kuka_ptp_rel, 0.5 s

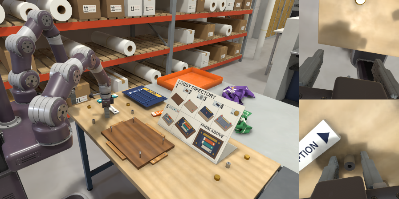R joints -38 57 13 72 0 38 67, 444 112 18, 0 0 -100, -48 -88 1, 44. L joints 23 10 31 128 -1 12 -22, 290 286 102, 0 0 -100, 0 -100 0, 94. Torso joints 725. Base. Camera -73 -894 714, 58 67 -47, 76 -65 2

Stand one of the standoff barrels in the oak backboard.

R: PTP_REL {A1 0.04, A2 -0.29, A3 0.22, A4 0.34, A5 0.13, A6 -0.66, A7 -0.22}
R: GRIP(0.0)
